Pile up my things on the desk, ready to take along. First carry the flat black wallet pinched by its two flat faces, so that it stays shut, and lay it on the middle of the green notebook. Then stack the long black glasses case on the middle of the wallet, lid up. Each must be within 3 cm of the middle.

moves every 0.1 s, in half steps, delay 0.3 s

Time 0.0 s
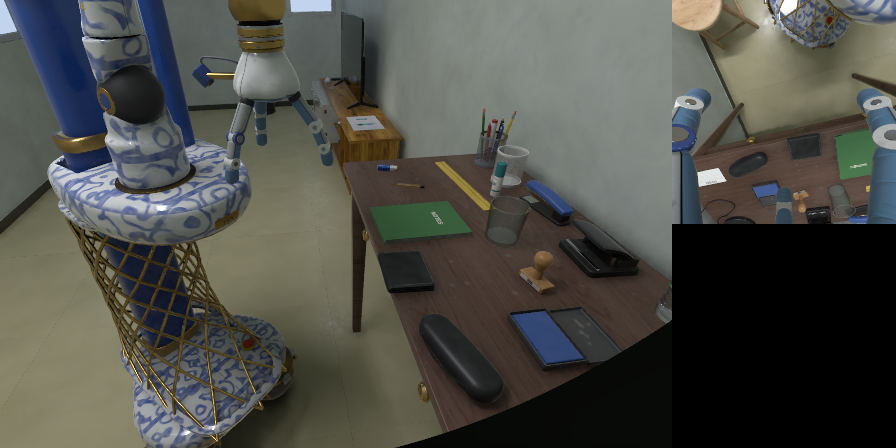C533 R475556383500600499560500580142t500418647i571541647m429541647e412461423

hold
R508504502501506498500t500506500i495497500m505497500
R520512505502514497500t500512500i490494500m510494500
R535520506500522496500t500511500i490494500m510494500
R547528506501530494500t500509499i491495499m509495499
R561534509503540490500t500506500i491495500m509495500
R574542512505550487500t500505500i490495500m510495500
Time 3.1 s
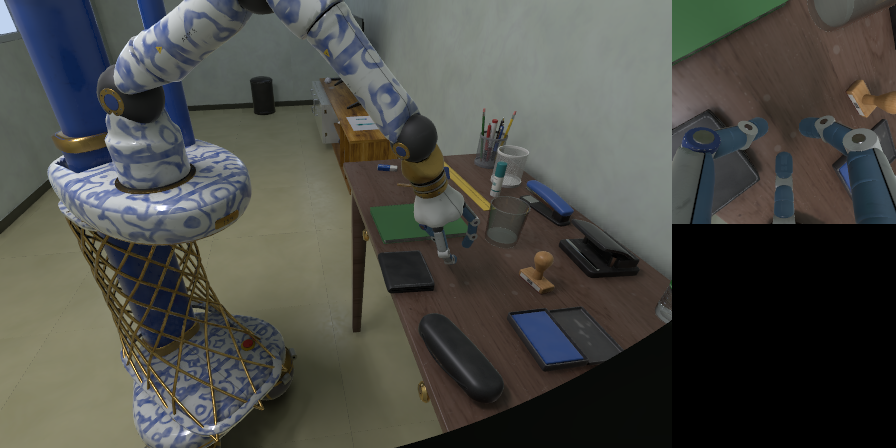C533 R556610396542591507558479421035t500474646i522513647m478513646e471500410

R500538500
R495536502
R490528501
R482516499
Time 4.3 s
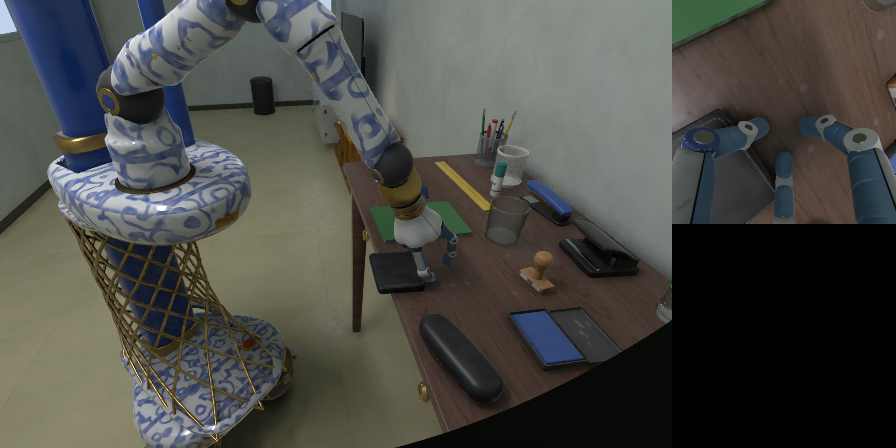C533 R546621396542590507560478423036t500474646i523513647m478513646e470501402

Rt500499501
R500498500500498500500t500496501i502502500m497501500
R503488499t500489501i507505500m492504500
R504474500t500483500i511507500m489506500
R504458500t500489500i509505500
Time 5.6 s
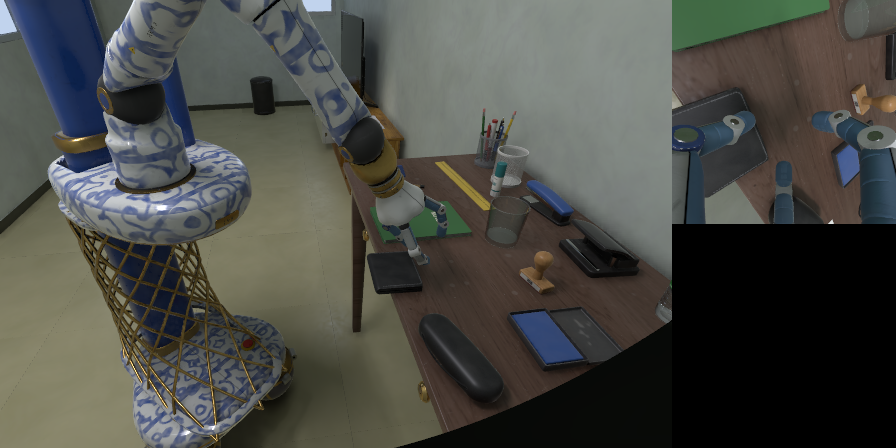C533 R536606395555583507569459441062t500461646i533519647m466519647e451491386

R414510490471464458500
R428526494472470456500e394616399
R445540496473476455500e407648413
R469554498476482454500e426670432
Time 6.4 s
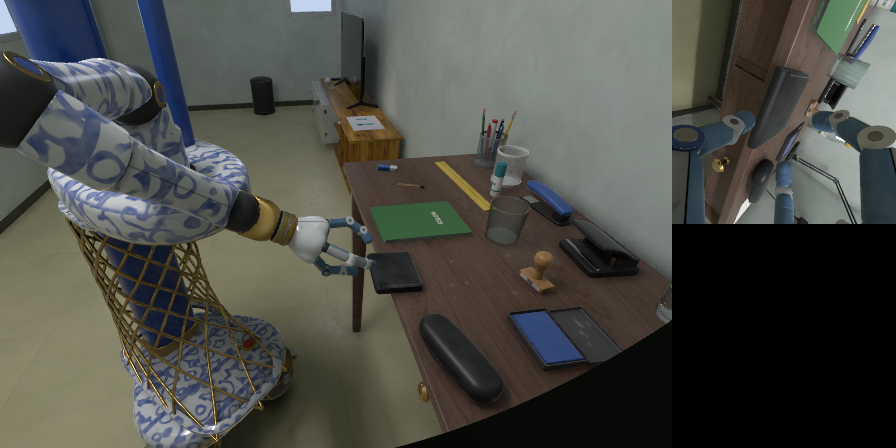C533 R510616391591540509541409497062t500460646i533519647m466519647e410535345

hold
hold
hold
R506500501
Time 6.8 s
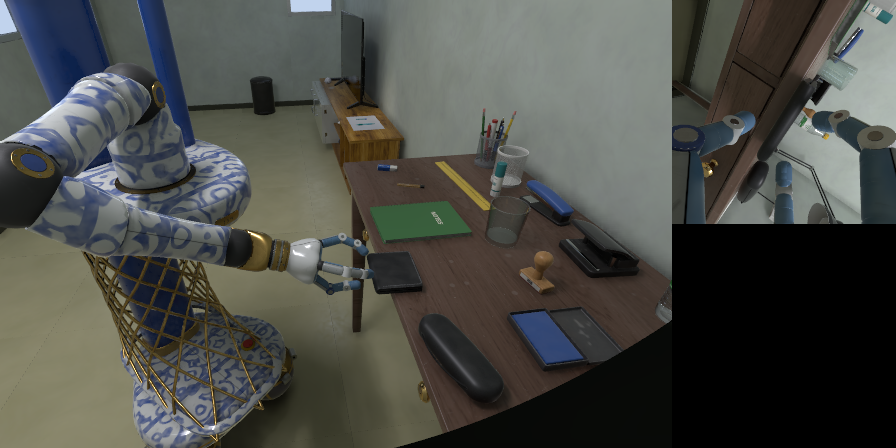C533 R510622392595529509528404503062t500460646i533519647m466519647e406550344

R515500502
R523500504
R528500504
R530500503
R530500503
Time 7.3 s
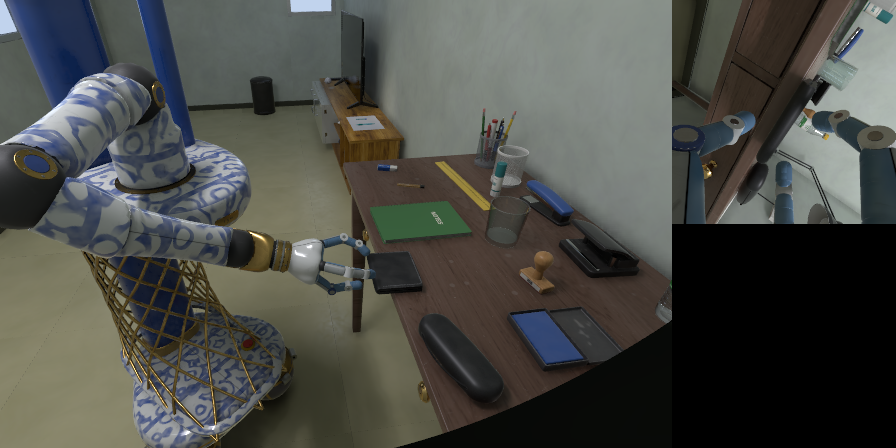C533 R512622392595529509529404503062t500460646i533519647m466519647e409550344

R524500502
R517500503
hold
hold
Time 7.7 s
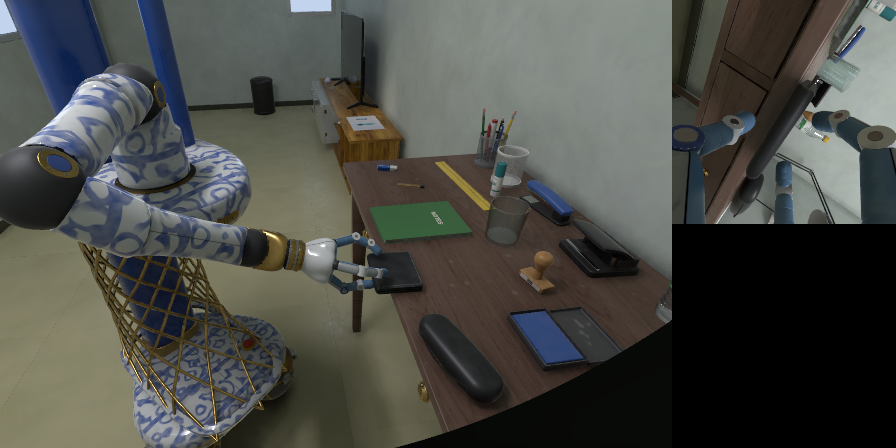C533 R519622393595529509529404503062t500460646i533519647m466519647e415551345

hold
Rt500505500i495497500m505497500
Rt500511500i490494500m510495500
Rt500511500i489494500m510494500
Rt500511500i489494500m511494500
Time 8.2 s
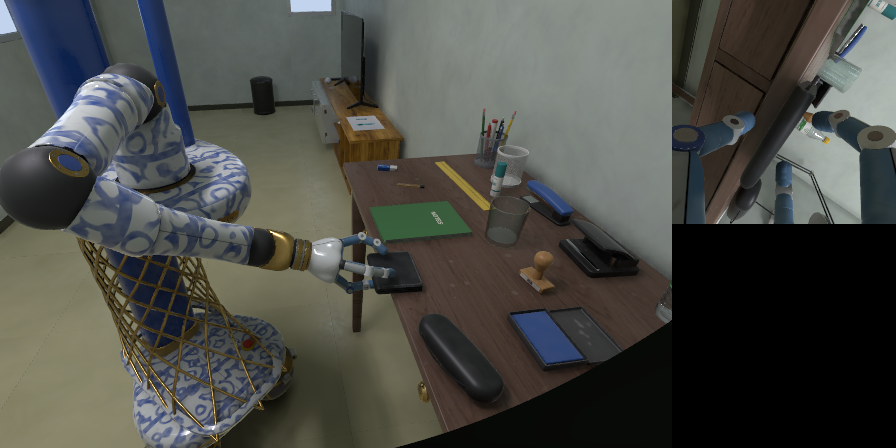C533 R520622393595529509529404503062t500461646i533519647m466519647e416551345

Rt500511500i489493500m511494500
Rt500511500i489493500m511494500
Rt500506501i495497500m509495500
Rt500497500i494496499m505497500
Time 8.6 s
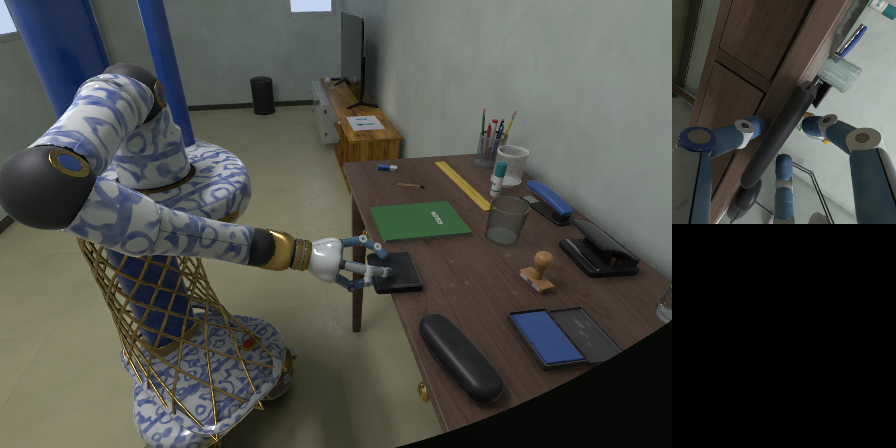C533 R520622393595529509529404503035t500474646i522513647m478513647e416551345

Rt500505498i494496497m504496498
Rt500512495i487492493m511492493
Rt500519492i482488488m517489488
Rt500520491i482487488m518488488
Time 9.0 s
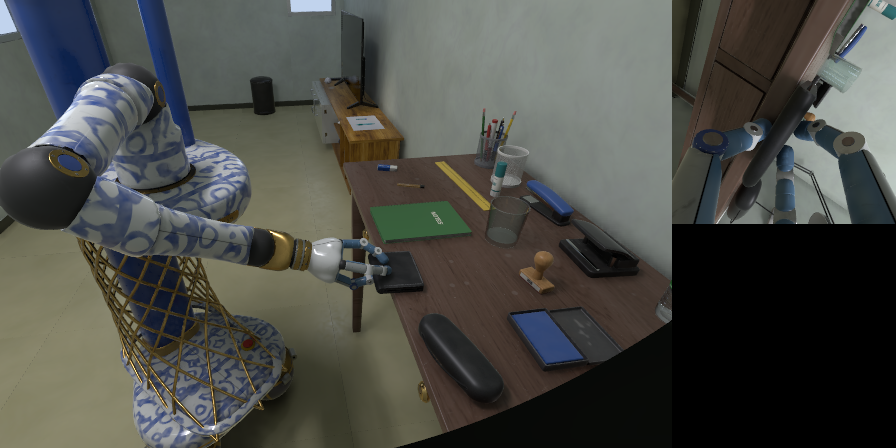C533 R520622393595529509529404503022t500476648i514509648m486509648e416551345

R500494500m513488490
R500486500
R503474502
R509462505
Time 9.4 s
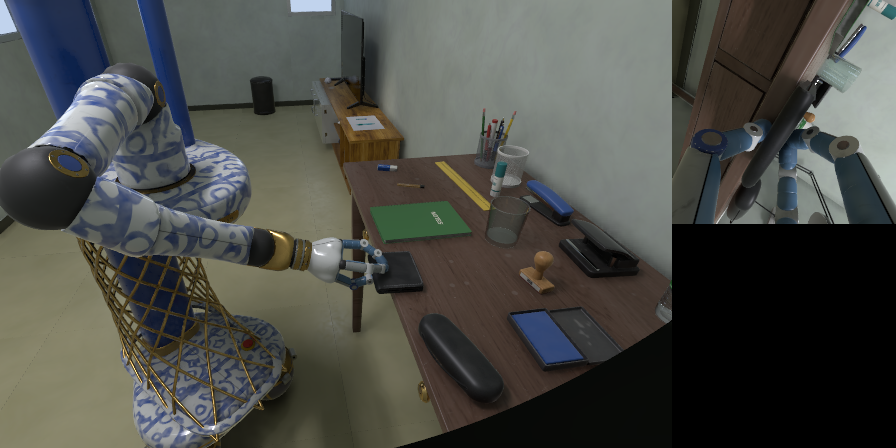C533 R520622393595528509528404503012t500479647i506508644m494508643e416551345

R515456506
R522454510
R524460511e520466505
R522470510e518480505
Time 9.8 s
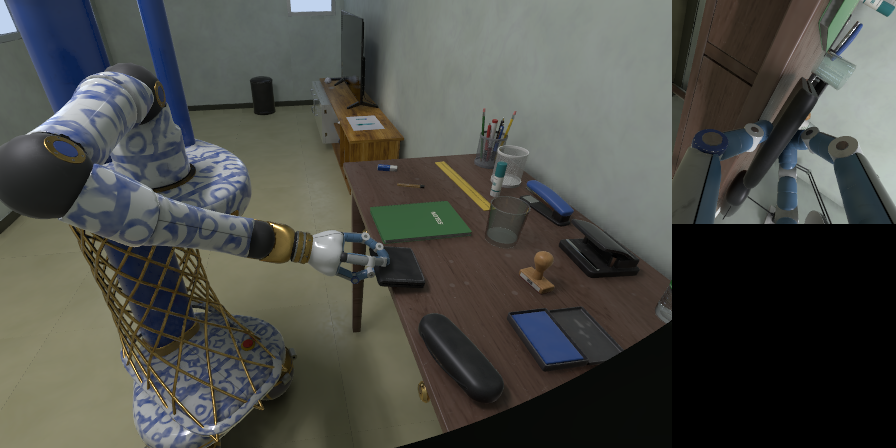C533 R521615394595529509529404502011t500480647i505508644m494508643e417544345

R514482508e512486502
R506492506e506494501
R502498501
hold
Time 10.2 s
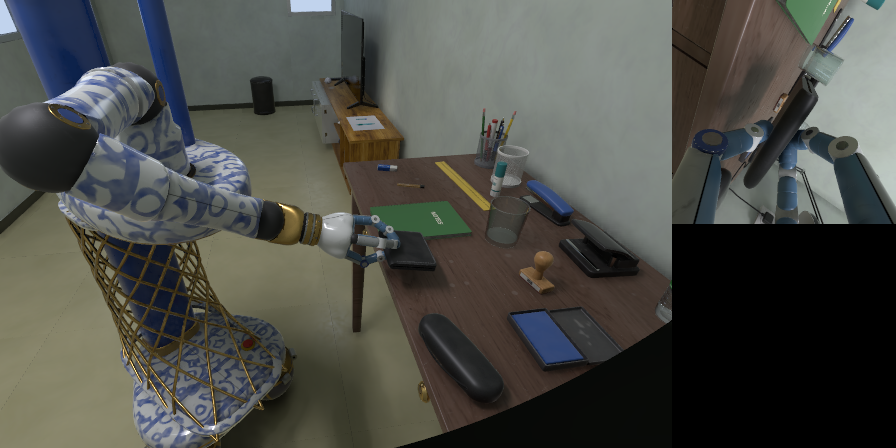C533 R526608396595529509529404503011t500480647i505508644m494508643e421538346

hold
R506492515500500504500
R513484530499500511500
R521476549496500516500
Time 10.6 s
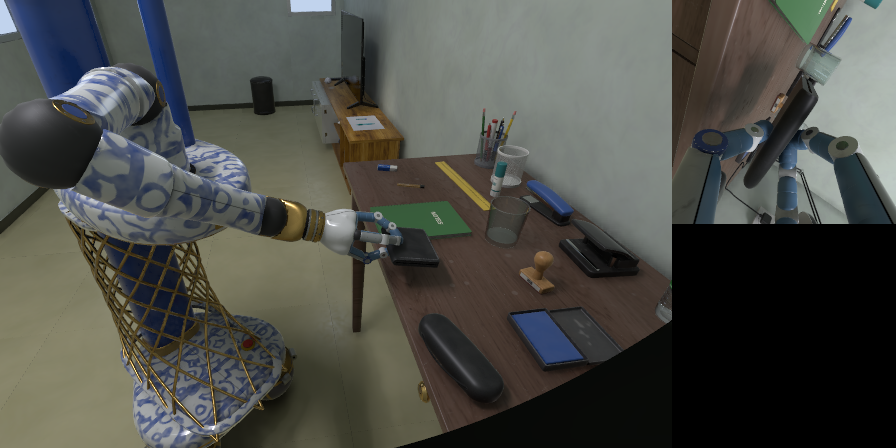C533 R527607396595529509529404503011t500480647i505508644m494508643e422538346

R525472565495498520500
R529474579496498523500e586418560
R533478583497498526500e587418577
R536488587495498529500e587422591
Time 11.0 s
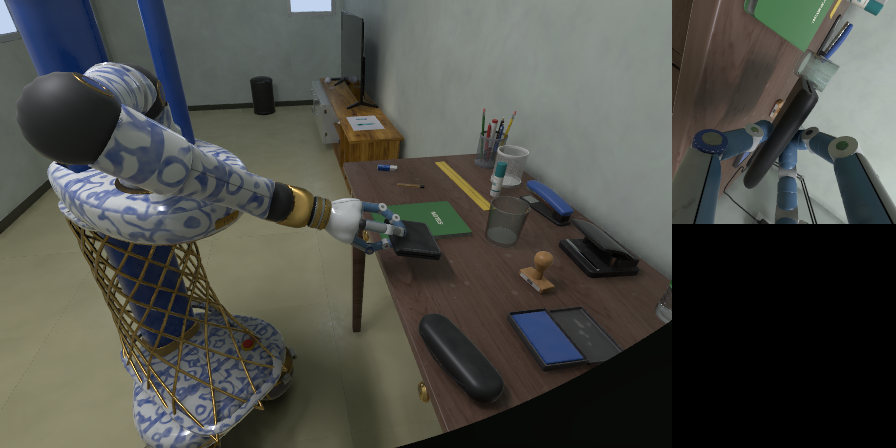C533 R530604404592537509537407504011t500480647i505508644m494508643e435525353

R535498589495498529500e582432599
R534506586495498529500e573444601
R531510580496500528500e561456599
R524514564497500521500e546474581
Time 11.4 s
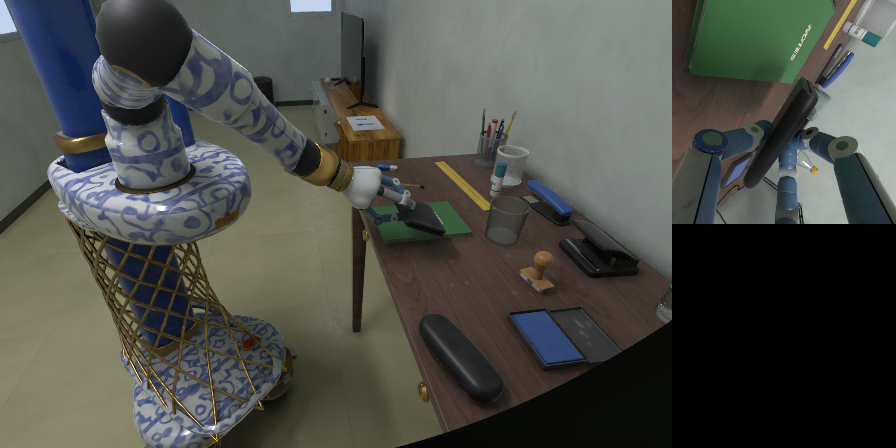C533 R537601423583555509554416508011t500480647i505508644m494508643e453510371

R518516549498500515500e535490559
R511520529
R505524516500498504500
R502518505
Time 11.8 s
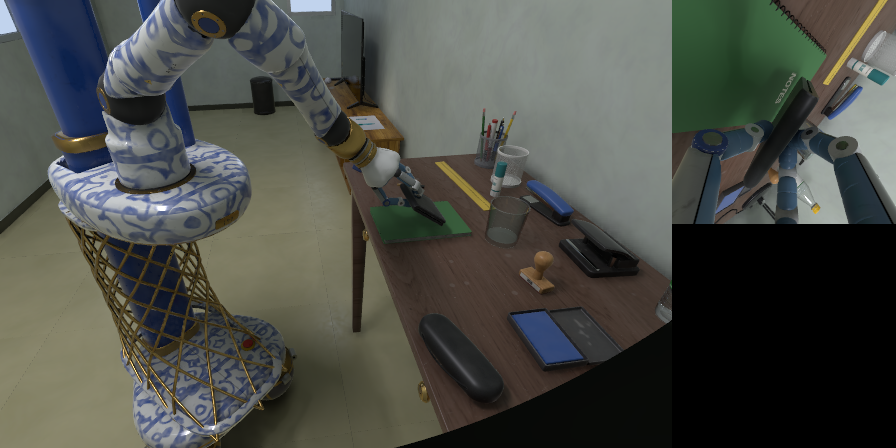C533 R543604438572569508568427510011t500480647i505508644m494508643e464504388

R501512503500500500500
hold
R500504500
hold
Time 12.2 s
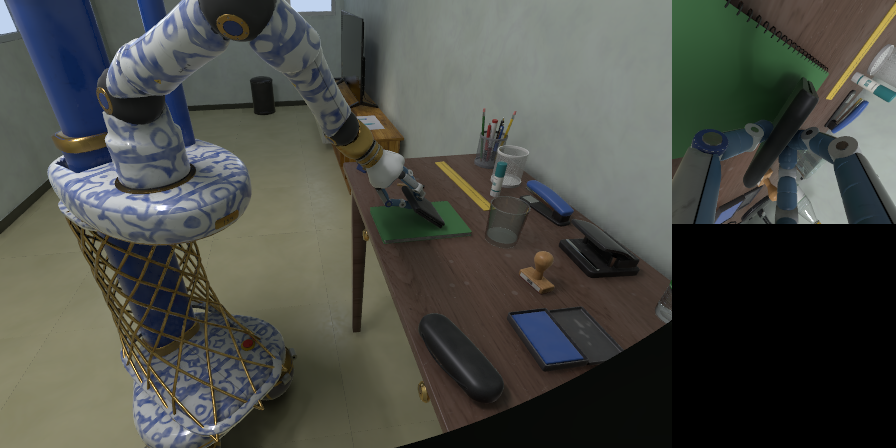C533 R545608442570571508570429511011t500480647i505508644m494508643e467507390

hold
Rt500514494i491491493m509491494
Rt500505498i497497498m503497498
Rt500499500i501500500m499500500
R501502498t500499500i501501500m499501500
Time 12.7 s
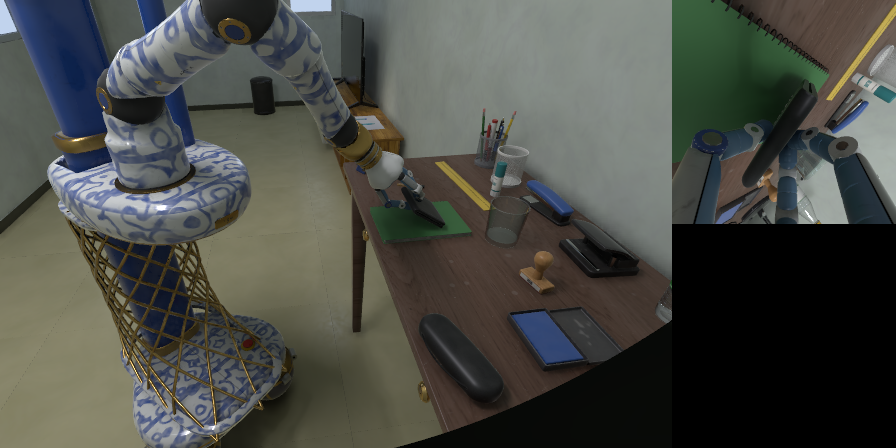C533 R545609442571570508569429510011t500479647i505508644m494508643e467507390

Rt500498500i502501500m498501500
Ri502501500m498501500
Rt500495499i507503500m493503500
Rt500489499i516506502m486506502
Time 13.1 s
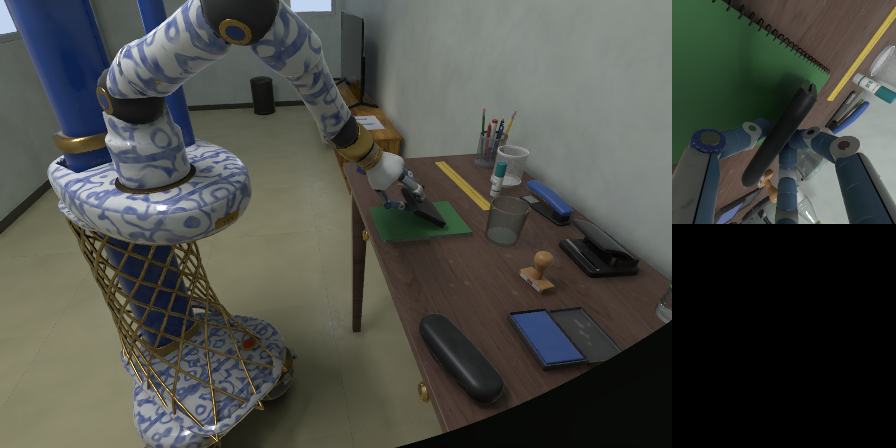C533 R545609442570571508570429510015t500477647i507509644m492509644e468507390

Rt500482498i521508502m481508502
R500500500t500478498i522509502m479509502
Rt500475497i521509501m479509501
Rt500474497i519510501m481510501
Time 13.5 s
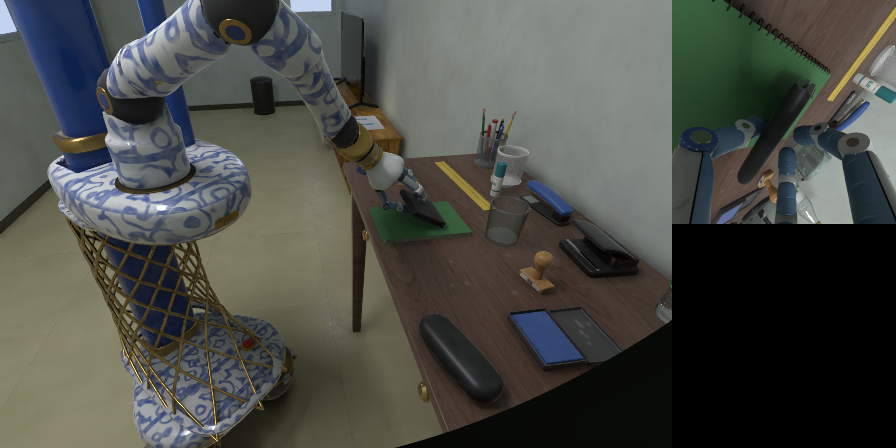C533 R545609442570571508570429510039t500465647i520514645m480514645e468507390

Rt500476497i516509501m484509501
Rt500484498i510506500
hold
Rt500491500i502501499
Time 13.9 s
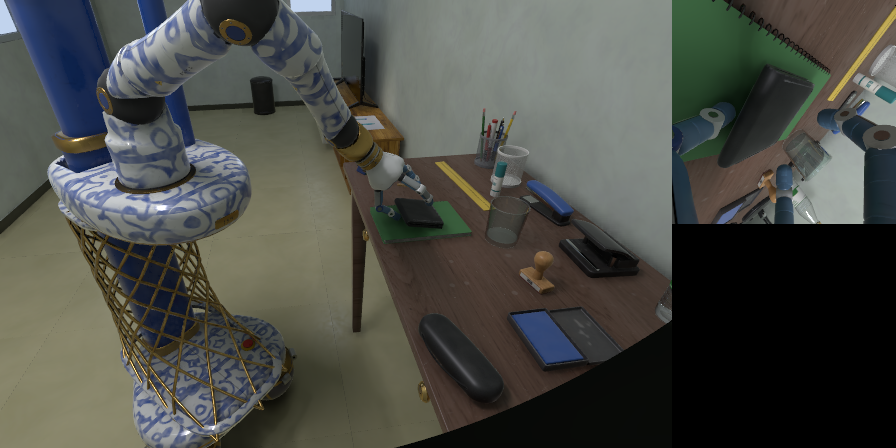C533 R545609442571570508570429510092t500437644i543525647m457525647e468507390

Rt500493501
Rt500494501i501500500
Rt500495501
Rt500496501
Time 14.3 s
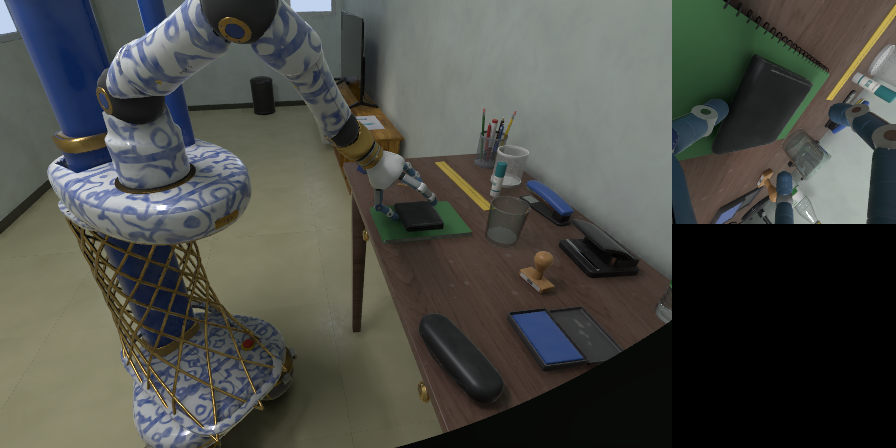C533 R545609442570571508570429510101t500435644i548528646m452528647e467507390

Rt500497501
R500504500t500497501
R496504500t500498501
R489504499t500499500
R480500498
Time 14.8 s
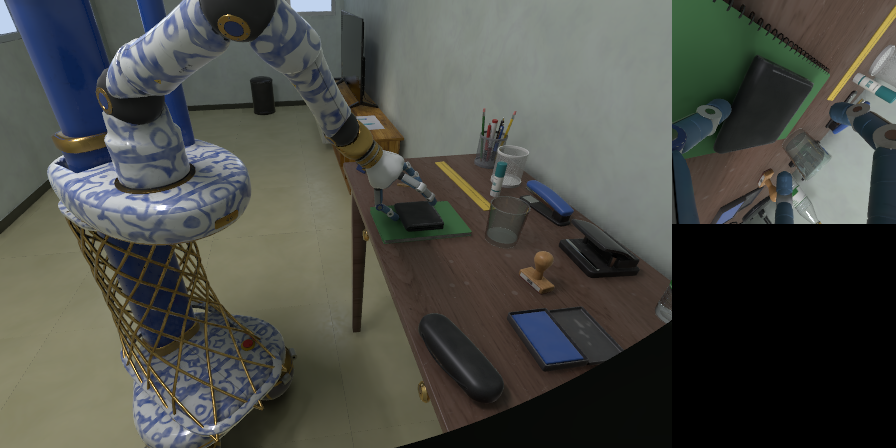C533 R544608442570571508570430510100t500437647i549528647m452528647e467506390

R472490496t500498499
R472476493500500500500
R473462487501502503500t500504500
R480456470503504506500t500507500e456450493
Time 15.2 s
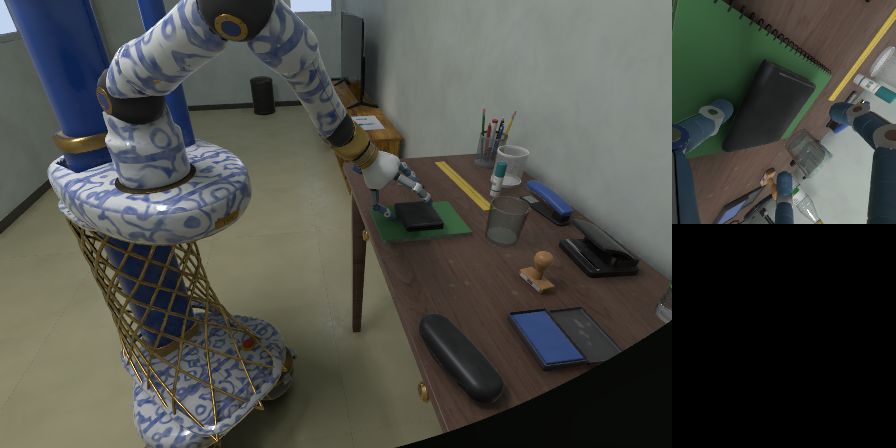C533 R541608441570571508570429510100t500437647i549528647m452528647e466505389

R488458447505508512500
R499470417510514519500
R505482402512518523500
R507490419508514518500
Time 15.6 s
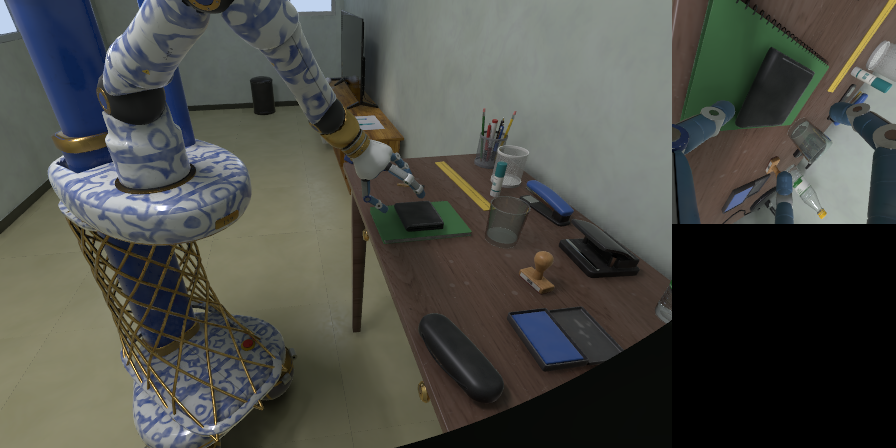C533 R536599434567574507574433506097t500443646i549528647m452528647e457494388

R506492448505510512500
R502498460503508511500e503474548
R504500461503508511500e512474569
R507498460502508508500e519476600
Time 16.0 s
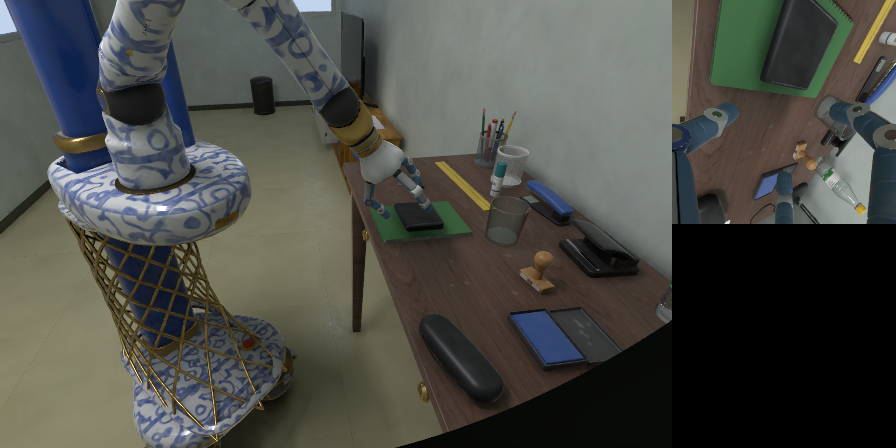C533 R537597418558582506582443494096t500444646i549528647m452528647e451485394

R506494462502508508500e521484601
R504494440504514514500e525500581
R508496401506520522500e539520561
R511502380507524529500
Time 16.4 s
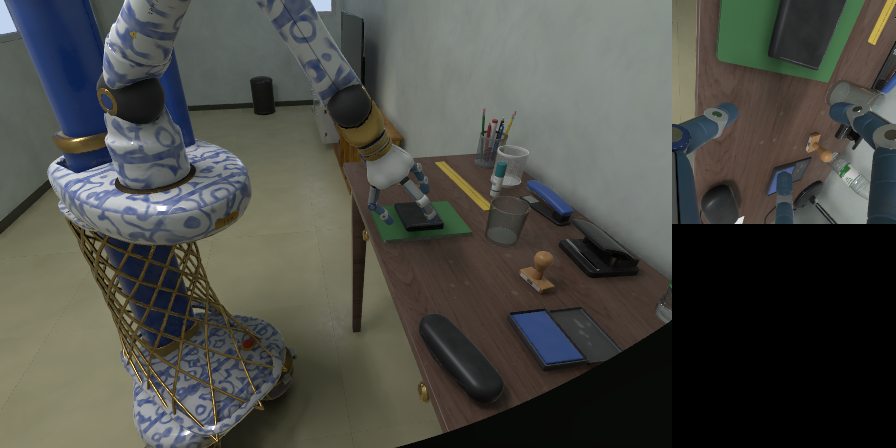C533 R538596410552585506585449488096t500444646i549528647m452528647e454480412

R510506377505526528500
R509512379503528527500
R510520381501526526500
R512524385501526526500
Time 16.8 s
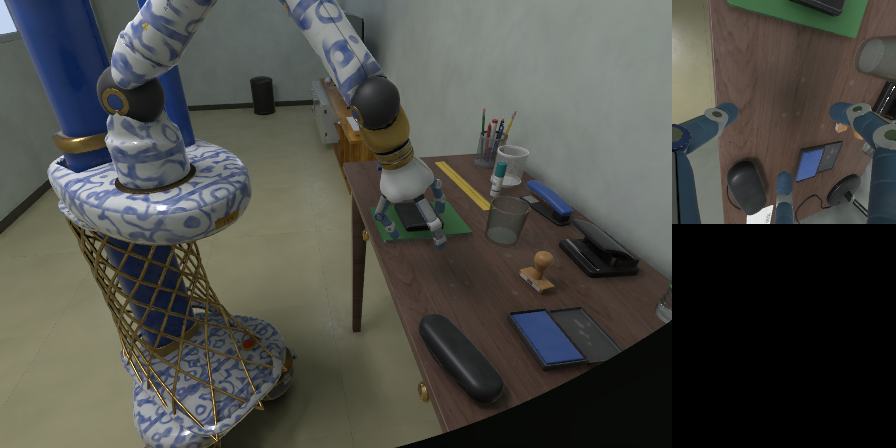C533 R539596387537593504590466472096t500444646i549528647m452528647e464487419

R512524385501526523500
R511522391500524521500
R512520399498524520500
R511516416497520517500
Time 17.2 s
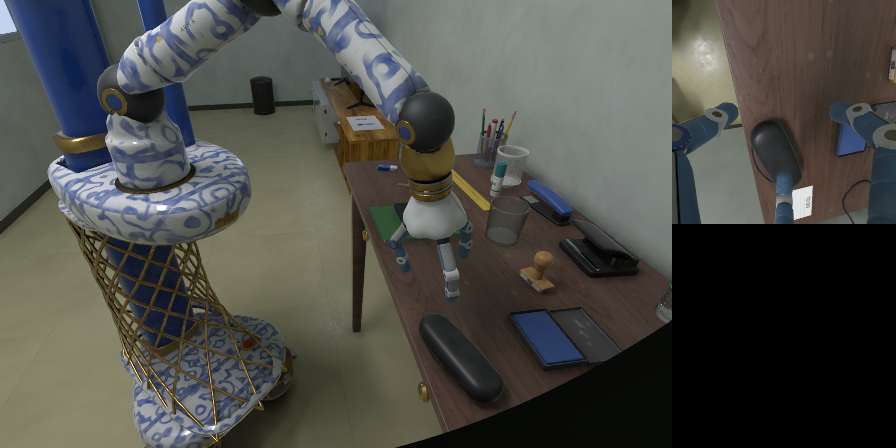C533 R541601361517598501587485453096t500444646i549528647m452528647e475506410

R508512438499514511500
R505508464500508504500
R503504486
hold
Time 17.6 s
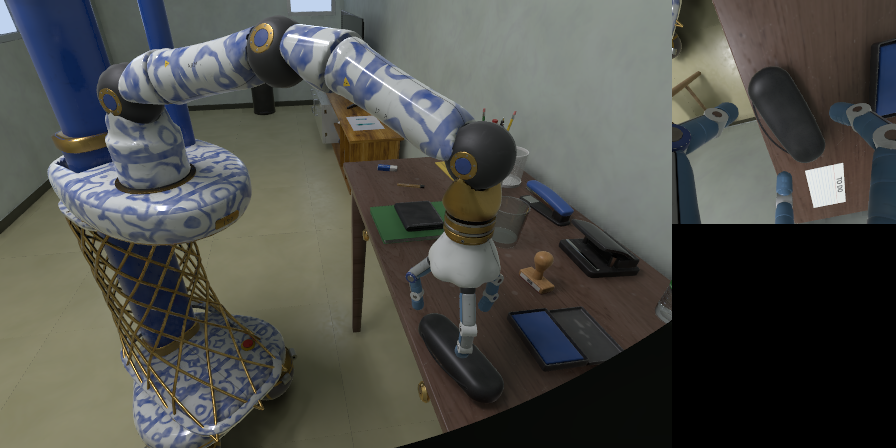C533 R542605343503600498581496441096t500444646i549528647m452528647e478528394

hold
hold
hold
R500510500t500496500i504502500m495502499
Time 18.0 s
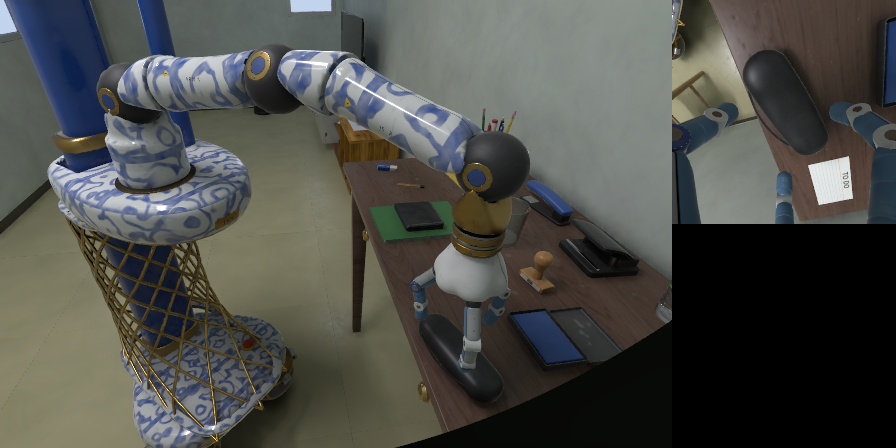C533 R542605341503600498580497440096t500444646i549528647m452528647e477531392

R498526499t500493500i506503500m493503499
R497542501
R497550501i503502500
R498548499m499501500
R498540499
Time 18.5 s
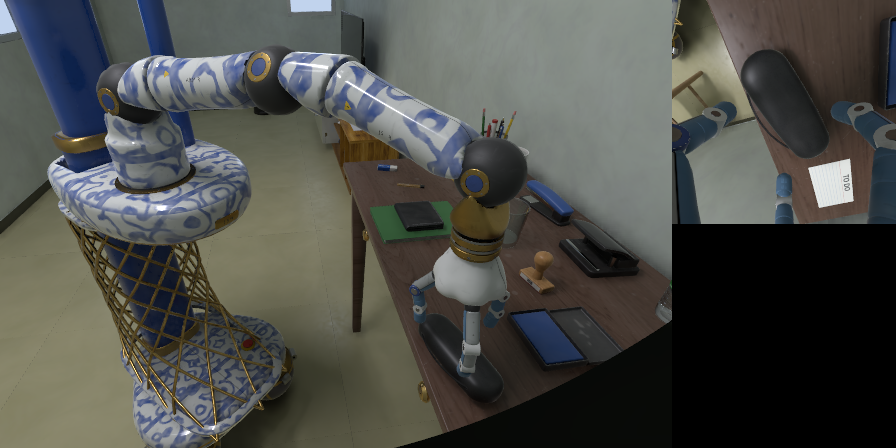C533 R542609341503600499580496440105t500439647i553530647m448530646e478533392

R500530500
R500518500
hold
R500502500
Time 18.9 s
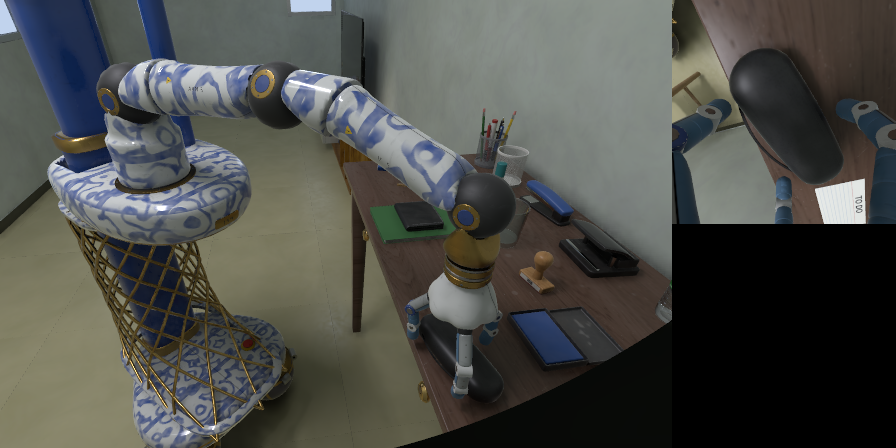C533 R542619341503600499580497440109t500437646i554531647m446531646e478538391

hold
hold
Rt500504500i498499500m503498500
Rt500510500i493496500m508495500
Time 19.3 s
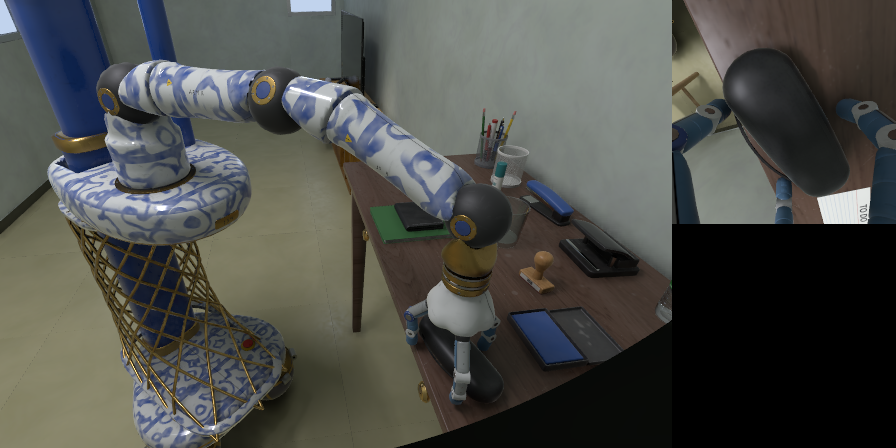C533 R542621341503600498580496440110t500437646i554531647m446531646e478539391

Rt500513500i490494500m511493500
Ri490494500m511494500
Ri490494500m511494500
Rt500503500i490494500m511494500
Rt500493500i501500500m507496501
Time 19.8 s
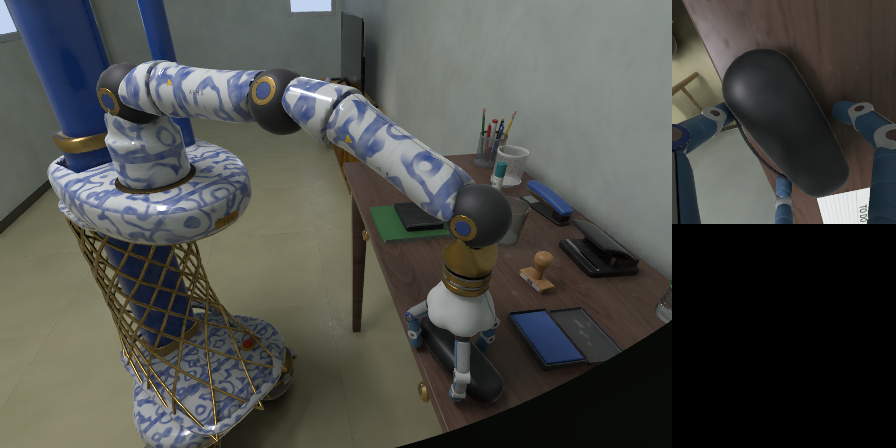C533 R542621341503600498580496440091t500448647i547527647m454526646e478539391

Rt500498500i495497499m504498500
Rt500504500i488494498m509497498
Rt500511499i482491497m514493496
R500498500
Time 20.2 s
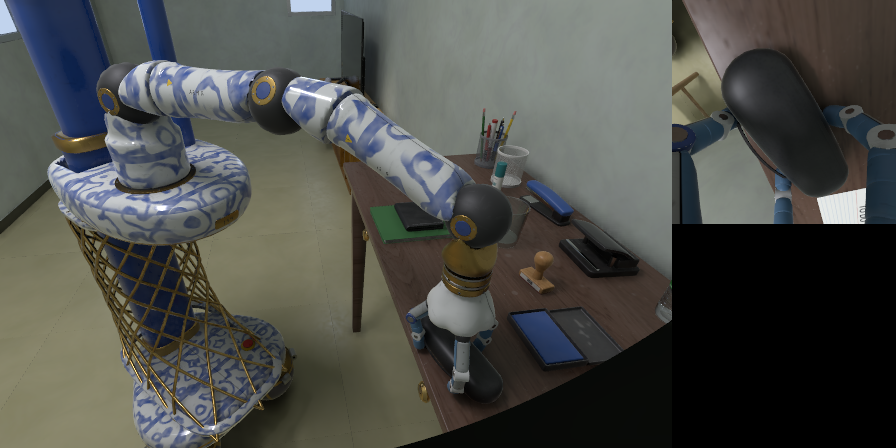C533 R542621341503600498580496440082t500447647i544524647m461521647e478539391

R500490500t500506499m514495497
R498478499i482492497m514498498
R499466502t500503500m512501498
R500458500m512503498
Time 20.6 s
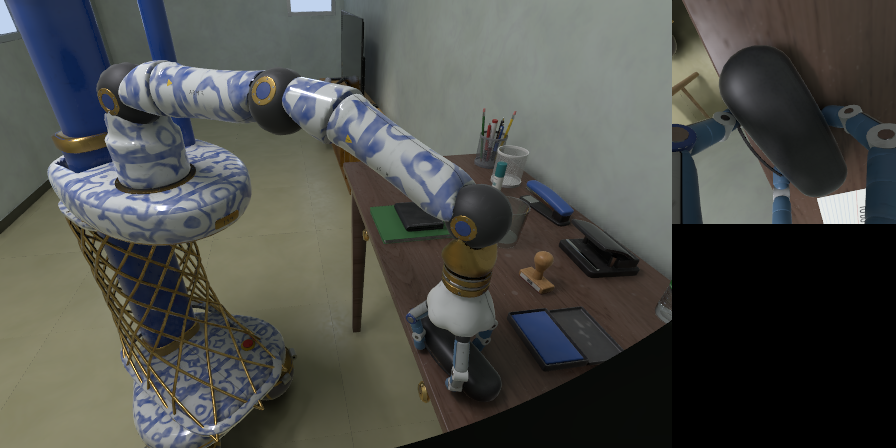C533 R542621341503600498580496440074t500453646i542523646m464516645e478539391

R500452500
R500454500499500502500i483492497m512504498
R500462500
R499474502i484493497m512504498
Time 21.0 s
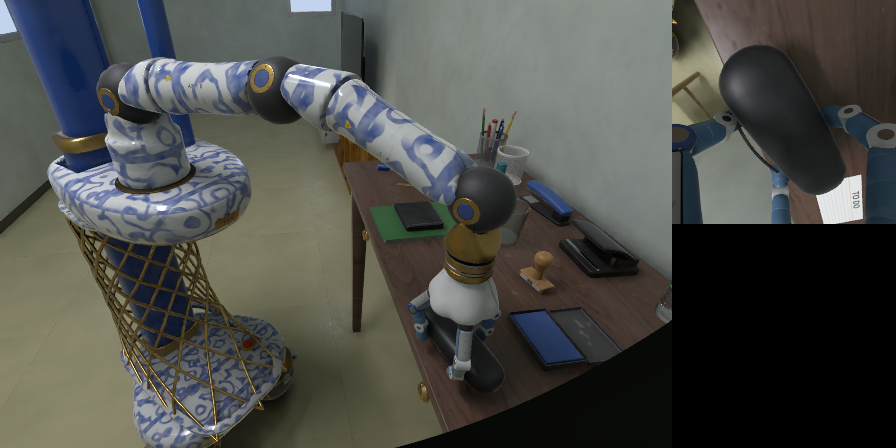C533 R542613341504600498580496440073t500453646i542523646m465516645e478533392

R499486502
Ri483493497m512504498
hold
Rm512503498
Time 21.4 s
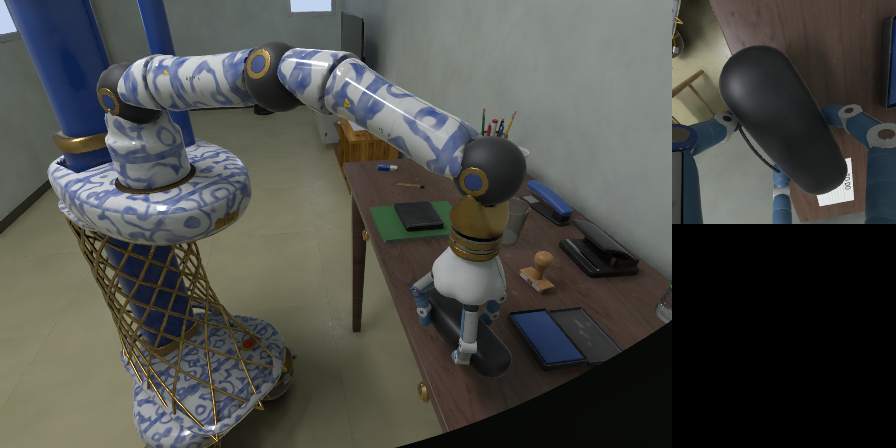C533 R542606341503600498580496440073t500453646i543523646m466517645e477530392

R499498502t500501500
R499496518m512504498
R502494538500502500500e511470541
R501490563500506500500e517460563
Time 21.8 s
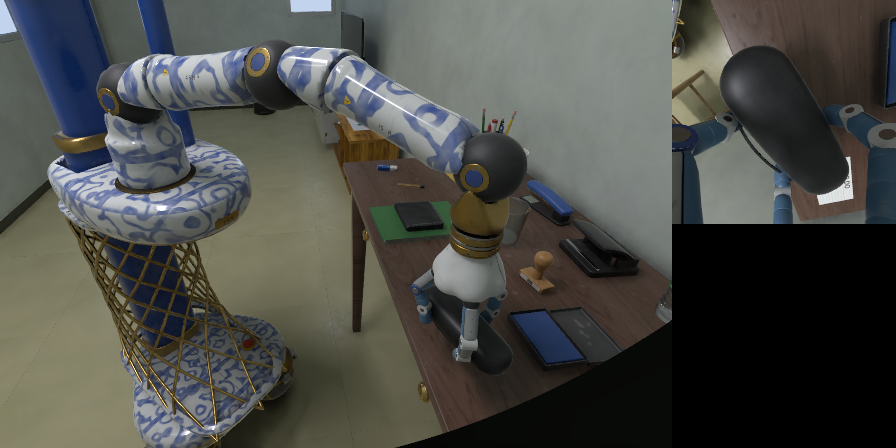C533 R542606341503600498580496440073t500454646i543523646m466518645e477530392

R501490583499508502500e513450579
R501488599499510502500i482493497
R503486605501510503500
R502488607501510503500
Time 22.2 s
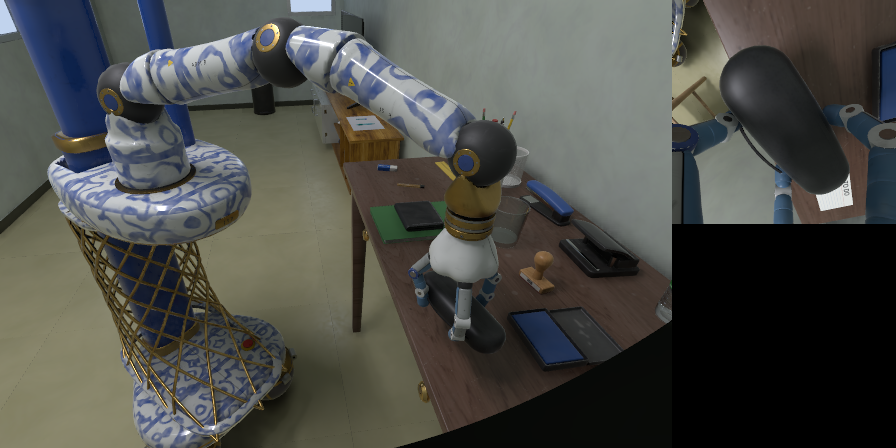C533 R542605354503600498578496437073t500454646i544523646m467518645e480521405

R502490607500510504500i481494497
R503494608500510504500
R503500608501510503500t501500500
R502504607501510503500
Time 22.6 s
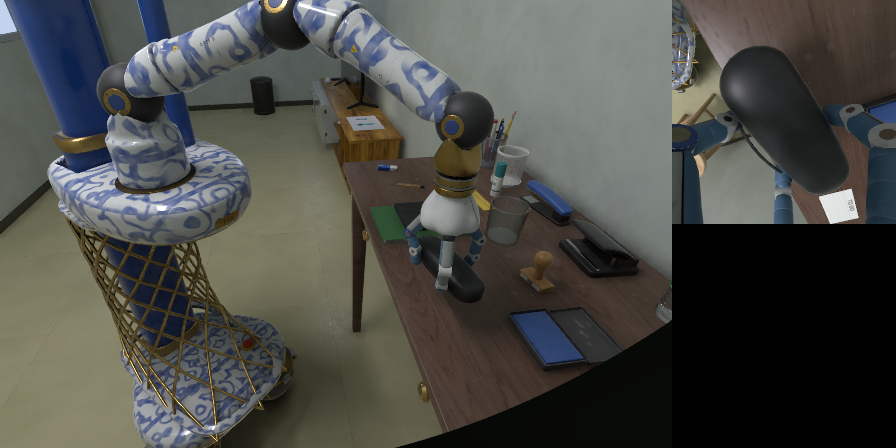C533 R543603377501600497572497431073t500454646i544523646m467518645e480511423

R502508609501510503500t501500500
R502508609499510502500t501500500m511503498e490500570
R502508607499510502500t501500500e489504568
R503508608501510503500t501500500i481494497e489506560
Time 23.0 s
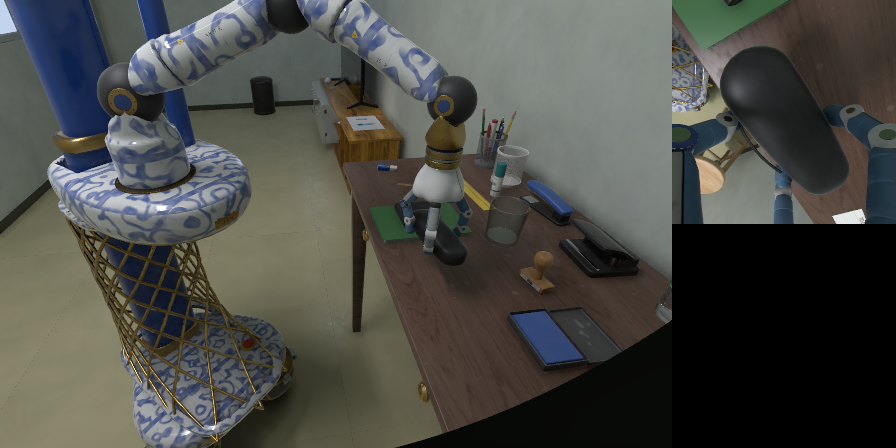C533 R543604401499600497567498426073t500454646i543524646m466518646e478508437

R503508605501510503500t501500500e489508556
R503510596500508500500t501500500
R501514583500506500500t501500500
R502516561502504501500t501500500
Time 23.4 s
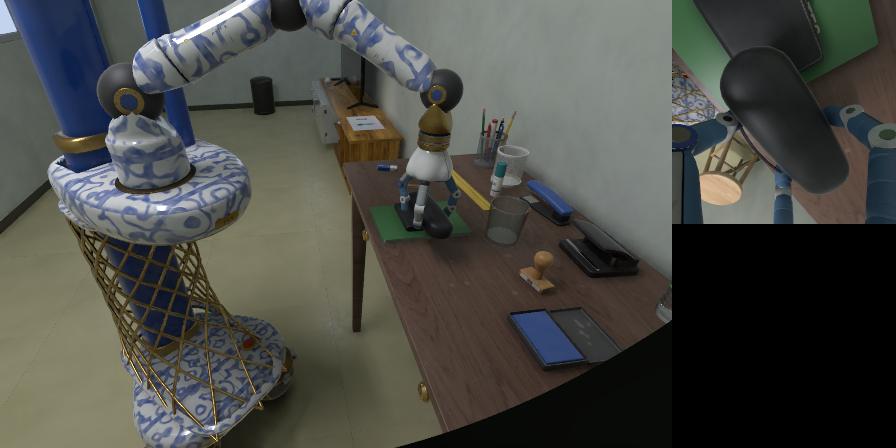C533 R544606424498600497561499421074t500454646i543524646m466519646e476510451

R501518542502504501500t501500500i481494497
R499520527t501500500m511502499
R499520518t501500500
R501514510t501500500i480493497
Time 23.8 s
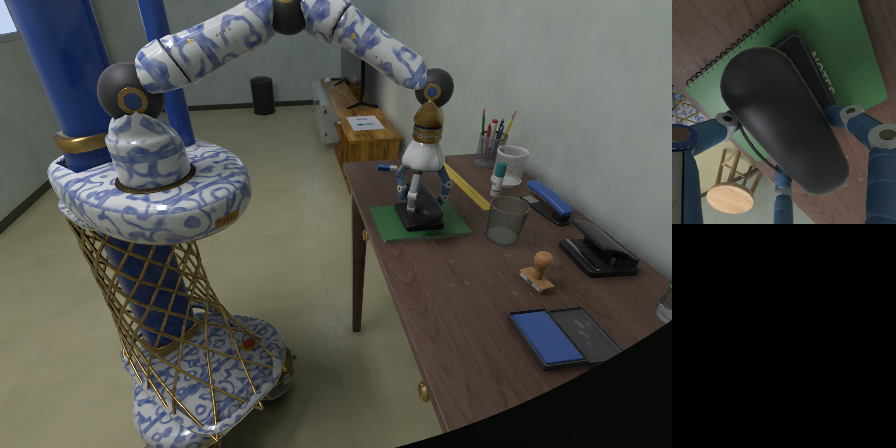C533 R545609439497600497558499418074t500453646i543524646m466519646e475513458

R502510505t501500500m512502498
Rt501500500
Rt501500500i481493497
Rt501500500
